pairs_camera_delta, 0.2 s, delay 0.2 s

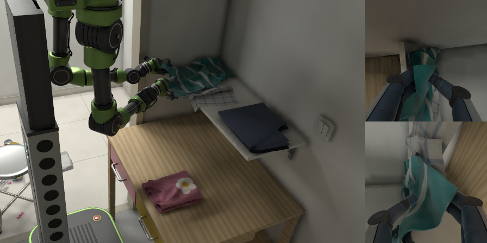R -25 -166 1967, 65 0 76, -24 95 20, 31, tips 0 -24 145, 12 24 147, -12 25 147. L -69 -288 2058, 67 -5 74, 50 -71 -50, 0, tips 0 8 146, 12 -5 148, -12 -4 147. Base. Camera 2104, 10 -81 -58

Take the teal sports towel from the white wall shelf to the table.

R: position x=-1 y=+4 z=-2 rotation rx=-0.4 ry=-0.3 rz=+0.3 grip=-11 thumb thumb_x=+0 thumb_y=+6 thumb_z=+0 index index_x=+0 index_y=-7 index_z=+0 middle middle_x=+0 middle_y=-7 middle_z=+0 | L: rotation rx=-0.1 ry=+0.0 rz=-0.1 thumb thumb_x=+0 thumb_y=-27 thumb_z=-16 index index_x=+0 index_y=+22 index_z=-12 middle middle_x=+0 middle_y=+20 middle_z=-11
